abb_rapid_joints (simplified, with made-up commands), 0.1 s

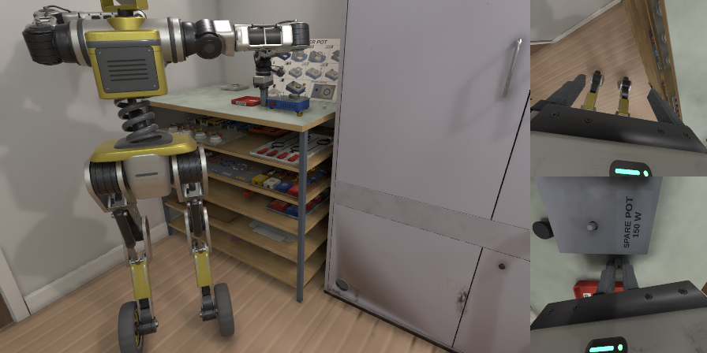R joints 30 91 -43 103 -92 78 -40, 347 -475 866, 0 0 -100, -80 59 0, 14. L joints 102 15 -90 95 -78 92 -100, 403 -1 1003, 0 0 -100, 0 -100 0, 110. Torso joints 384. Base. Camera -1044 -118 1156, 88 -22 -41, -26 -97 -3
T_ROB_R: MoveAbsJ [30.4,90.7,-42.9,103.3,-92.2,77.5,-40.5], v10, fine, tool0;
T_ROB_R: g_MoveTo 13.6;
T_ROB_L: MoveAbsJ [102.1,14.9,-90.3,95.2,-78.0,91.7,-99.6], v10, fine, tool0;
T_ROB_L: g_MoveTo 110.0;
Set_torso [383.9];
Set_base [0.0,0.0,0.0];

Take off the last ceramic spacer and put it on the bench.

T_ROB_R: MoveAbsJ [30.4,90.8,-42.8,103.3,-92.1,77.6,-40.5], v10, fine, tool0;
T_ROB_R: g_MoveTo 27.6;
Set_base [-0.1,0.0,0.0];
